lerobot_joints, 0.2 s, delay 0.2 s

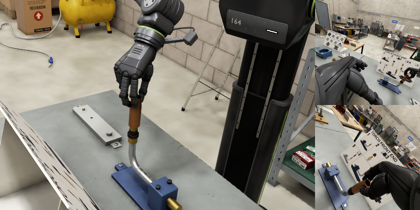R joints 97 19 -100 79 -115 62 -117, 644 -20 214, 2 1 -100, 99 11 2, 15, tips 13 24 104, 21 51 105, 6 53 105, -9 36 47, -18 35 42. L joints 59 117 -40 134 110 -39 72, 399 313 401, 32 -71 -63, -89 -45 6, 81, tips 13 10 103, 18 -89 104, 3 -89 105, -11 -90 102, -24 -88 86. Torso joints 824. Base. Camera 1141 381 570, -71 -50 -49, -61 79 9
{"right_j1.pos": 97.2, "right_j2.pos": 18.5, "right_j3.pos": -100.1, "right_j4.pos": 78.6, "right_j5.pos": -115.3, "right_j6.pos": 62.2, "right_j7.pos": -117.1, "right_grip.pos": 19, "right_thumb_x.pos": 13.4, "right_thumb_y.pos": 23.9, "right_thumb_z.pos": 104.1, "right_index_x.pos": 20.6, "right_index_y.pos": 51.3, "right_index_z.pos": 105.4, "right_middle_x.pos": 5.7, "right_middle_y.pos": 52.6, "right_middle_z.pos": 105.0, "right_ring_x.pos": -8.8, "right_ring_y.pos": 35.7, "right_ring_z.pos": 46.6, "right_little_x.pos": -18.3, "right_little_y.pos": 34.7, "right_little_z.pos": 42.4, "left_j1.pos": 59.3, "left_j2.pos": 117.0, "left_j3.pos": -39.8, "left_j4.pos": 133.6, "left_j5.pos": 110.2, "left_j6.pos": -38.9, "left_j7.pos": 72.4, "left_grip.pos": 100, "left_thumb_x.pos": 12.6, "left_thumb_y.pos": 10.3, "left_thumb_z.pos": 103.3, "left_index_x.pos": 17.8, "left_index_y.pos": -89.0, "left_index_z.pos": 104.3, "left_middle_x.pos": 3.3, "left_middle_y.pos": -89.5, "left_middle_z.pos": 105.3, "left_ring_x.pos": -10.6, "left_ring_y.pos": -90.1, "left_ring_z.pos": 102.1, "left_little_x.pos": -23.7, "left_little_y.pos": -87.9, "left_little_z.pos": 85.8, "t1.pos": 824.5, "forward.pos": 0.0, "left.pos": 0.0, "turn_left.pos": 0.0}

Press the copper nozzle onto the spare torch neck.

{"right_j1.pos": 96.6, "right_j2.pos": 19.4, "right_j3.pos": -100.9, "right_j4.pos": 80.7, "right_j5.pos": -118.0, "right_j6.pos": 61.3, "right_j7.pos": -114.5, "right_grip.pos": 1, "right_thumb_x.pos": 15.0, "right_thumb_y.pos": 40.2, "right_thumb_z.pos": 99.0, "right_index_x.pos": 18.8, "right_index_y.pos": 42.4, "right_index_z.pos": 102.4, "right_middle_x.pos": 5.2, "right_middle_y.pos": 44.1, "right_middle_z.pos": 101.3, "right_ring_x.pos": -9.0, "right_ring_y.pos": 35.9, "right_ring_z.pos": 46.3, "right_little_x.pos": -18.0, "right_little_y.pos": 34.7, "right_little_z.pos": 42.4, "left_j1.pos": 59.3, "left_j2.pos": 117.0, "left_j3.pos": -39.8, "left_j4.pos": 133.6, "left_j5.pos": 110.2, "left_j6.pos": -38.9, "left_j7.pos": 72.4, "left_grip.pos": 100, "left_thumb_x.pos": 12.6, "left_thumb_y.pos": 10.3, "left_thumb_z.pos": 103.3, "left_index_x.pos": 17.8, "left_index_y.pos": -89.0, "left_index_z.pos": 104.3, "left_middle_x.pos": 3.3, "left_middle_y.pos": -89.5, "left_middle_z.pos": 105.3, "left_ring_x.pos": -10.6, "left_ring_y.pos": -90.1, "left_ring_z.pos": 102.1, "left_little_x.pos": -23.7, "left_little_y.pos": -87.9, "left_little_z.pos": 85.8, "t1.pos": 824.5, "forward.pos": 0.0, "left.pos": 0.1, "turn_left.pos": 0.0}
